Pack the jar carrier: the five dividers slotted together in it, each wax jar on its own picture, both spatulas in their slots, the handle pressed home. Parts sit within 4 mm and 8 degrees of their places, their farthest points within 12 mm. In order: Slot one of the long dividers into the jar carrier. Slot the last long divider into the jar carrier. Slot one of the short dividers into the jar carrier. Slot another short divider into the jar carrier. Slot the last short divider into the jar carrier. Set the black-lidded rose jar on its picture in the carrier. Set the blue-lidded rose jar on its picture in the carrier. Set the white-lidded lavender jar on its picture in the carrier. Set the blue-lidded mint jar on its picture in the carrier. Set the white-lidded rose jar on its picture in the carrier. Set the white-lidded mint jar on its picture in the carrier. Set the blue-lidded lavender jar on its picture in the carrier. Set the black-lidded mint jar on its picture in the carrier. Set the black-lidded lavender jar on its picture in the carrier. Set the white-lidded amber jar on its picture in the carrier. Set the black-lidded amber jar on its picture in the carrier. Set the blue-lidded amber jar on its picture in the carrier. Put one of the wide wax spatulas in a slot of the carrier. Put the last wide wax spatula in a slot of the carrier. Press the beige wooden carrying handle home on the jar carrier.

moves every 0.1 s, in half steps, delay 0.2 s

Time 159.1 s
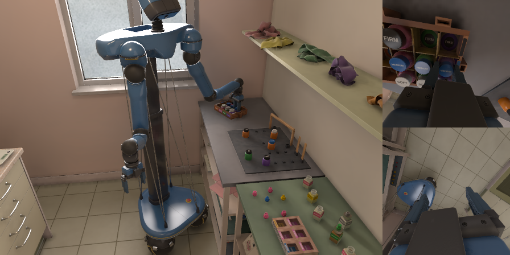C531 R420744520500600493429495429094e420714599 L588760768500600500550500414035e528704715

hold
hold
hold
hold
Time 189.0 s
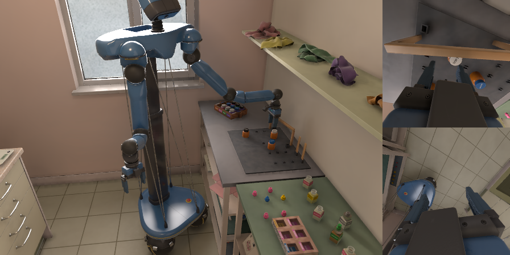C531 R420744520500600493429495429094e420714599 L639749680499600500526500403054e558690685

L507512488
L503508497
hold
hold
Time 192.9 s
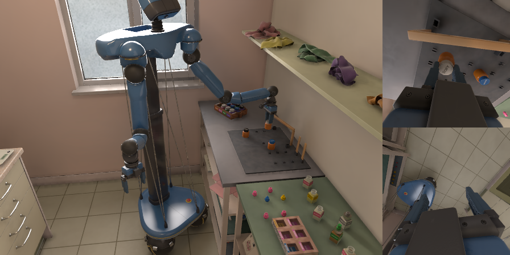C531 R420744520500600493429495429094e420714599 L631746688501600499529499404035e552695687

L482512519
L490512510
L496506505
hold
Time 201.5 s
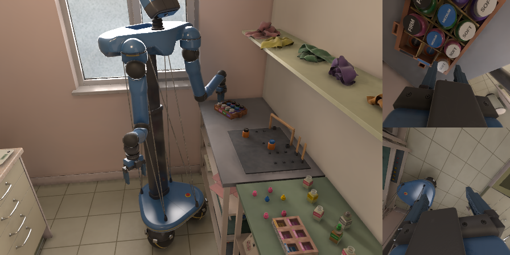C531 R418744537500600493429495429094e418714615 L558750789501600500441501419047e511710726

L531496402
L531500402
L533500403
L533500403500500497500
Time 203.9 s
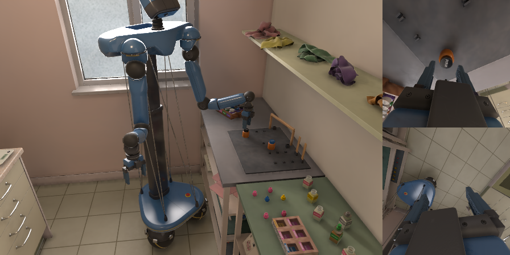C531 R418744536500600493429495429094e418714615 L592752682500600500441500419054e516712698

hold
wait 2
L500510500
L500522500
L498530499500498500500
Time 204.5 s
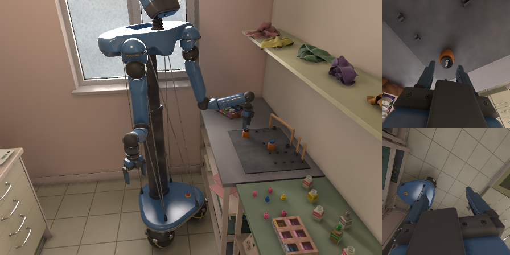C531 R418744536500600493429495429094e418714615 L592752682500600500441500419054e516712698

L498532499
L500526500
L499518502
L499508502
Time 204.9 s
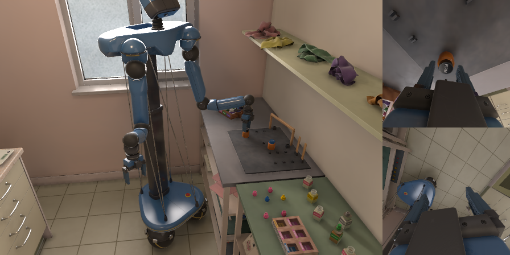C531 R418744536500600493429495429094e418714615 L592759682500600500442500419054e515712699

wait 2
L500500500500500500460
L500500500500500500460
L500498500500500500460
L500498500
L500500500500500500460
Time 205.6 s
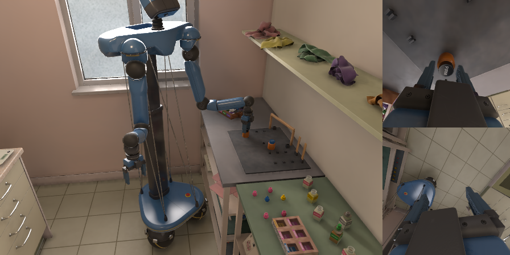C531 R418744536500600493429495429094e418714615 L592761682500600500442500419054e514712699

L500500500500500500464
hold
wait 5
L500488500
L499474502
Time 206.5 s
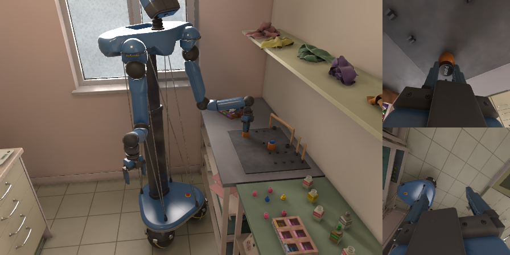C531 R418744536500600493429495429094e418714615 L592761682500600500442500419035e514712699

L499452507500496500500
L499436514498490499500
L498438524498480496500
L499450533499472492500
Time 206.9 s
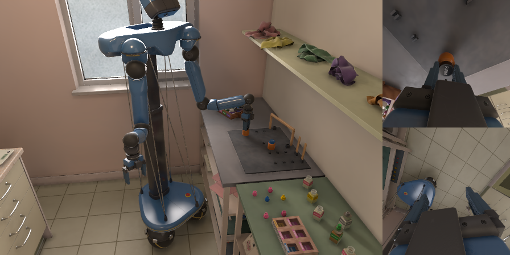C531 R418744536500600493429495429094e418714615 L592755682500600500443500418035e515712699

L498462540499468489500
L498468547496464489500
L497476552498464490500
L495482553498464493500
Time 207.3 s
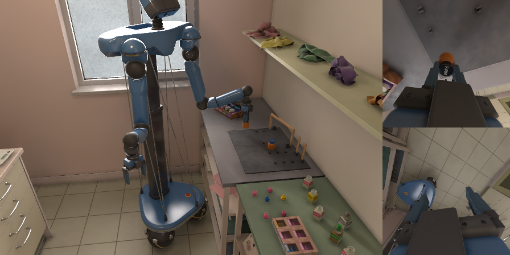C531 R418744536500600493429495429094e418714615 L591744689506600499460502408035e514712700

L496488556498464496500
L495490557498464496500
L495494557498464496500
L495498557498464499500
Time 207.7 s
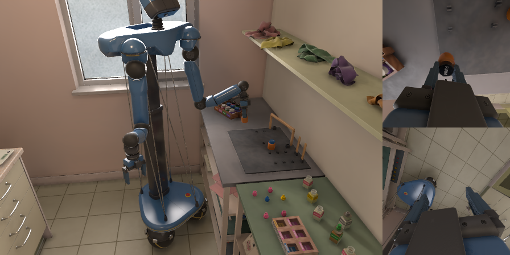C531 R418744536500600493429495429094e418714615 L591740701512599499487501401035e510713703

L493498559499462502500
L493498559497462500500
L493500559498464499500
L492500558498464499500
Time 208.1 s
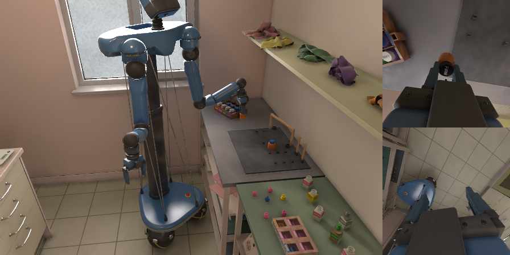C531 R418744536500600493429495429094e418714615 L589739714513599501515499401035e509713705

L492498558497464500500
L493498559497464500500
L495498557499462502500
L495498557500462500500
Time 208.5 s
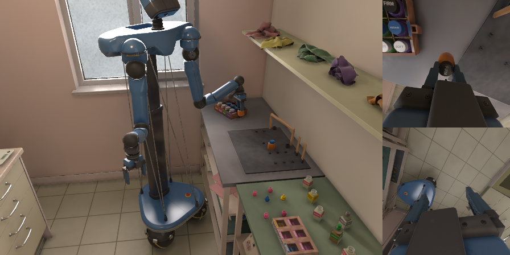C531 R418744536500600493429495429094e418714615 L588739727513599502542497409035e510713707

L493498559498464499500
L492500558497464500500
L492498558497464500500
L493498559497464500500
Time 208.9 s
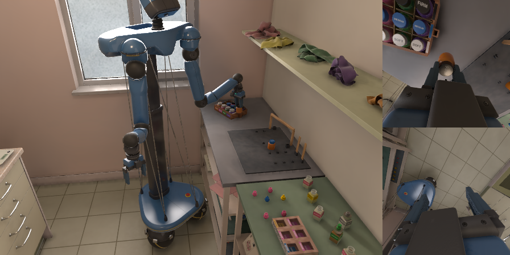C531 R418744536500600493429495429094e418714615 L586739740512599504566496425035e512713710

L493498559499464502500
L493498556499462502500
L493498556497462500500
L493500556496464502500
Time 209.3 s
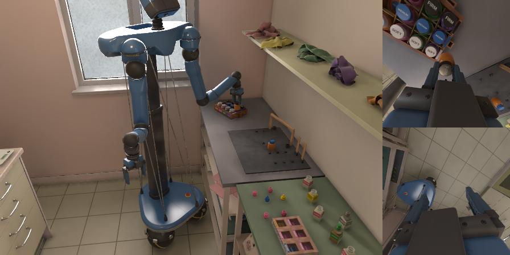C531 R418744537500600493429495429094e418714615 L585739753509599505584495446035e515711714

L492498558496464502500
L492498558497464503500
L493498556497464503500
L493498556496464502500
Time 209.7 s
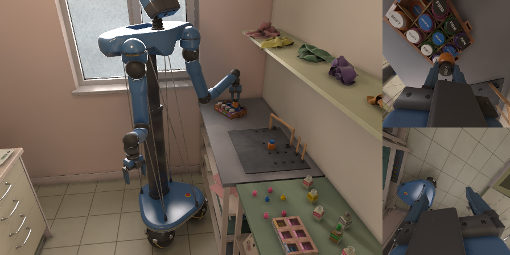C531 R418744536500600493429495429094e418714615 L583739765507600504596495472035e518710720

L493498556496464502500
L493498556496464505500
L491498555496464505500
L491498555496464505500
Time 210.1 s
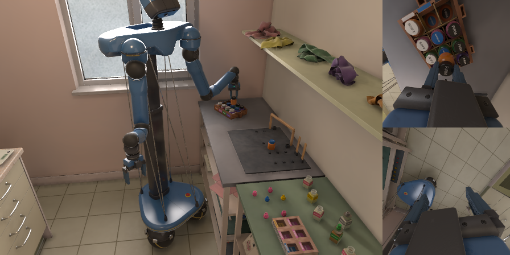C531 R418744537500600493429495429094e418714615 L582739778504600502600496500035e522707727

L493498556497464503500
L495500557499464502500
L492502561500466500500
L492502563501470498500
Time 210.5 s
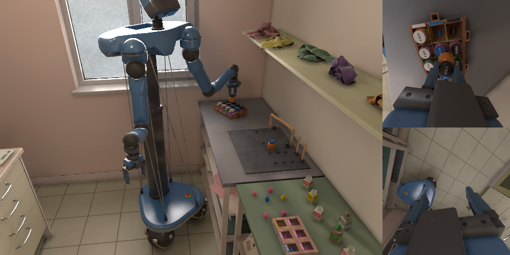C531 R418744537500600493429495429094e418714615 L580739790500600500596500528035e526702736

L493506559501480498500
L494508549500490500500
L495510532
L499510517
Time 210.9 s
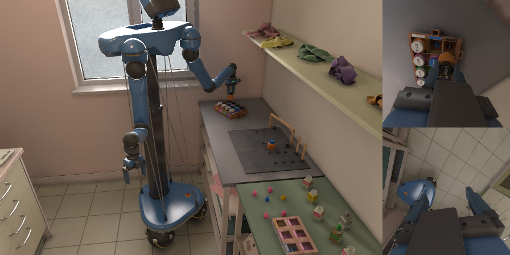C531 R418744537500600493429495429094e418714615 L579740804500600500588500548035e528697744

hold
hold
hold
hold
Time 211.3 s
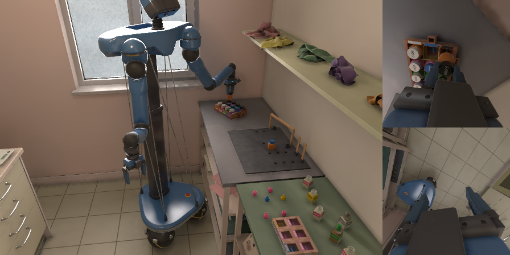C531 R418744537500600493429495429094e418714615 L578743809500600499587500549035e529695747

hold
hold
hold
L499514502
L497528500503498500500
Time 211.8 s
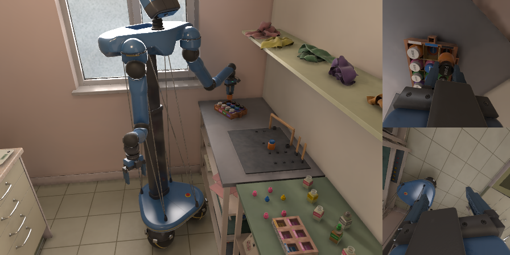C531 R418744537500600493429495429094e418714615 L578742809500600499587500549035e529695747

L497530500
L500528500500500500500
L500526500
L500526500
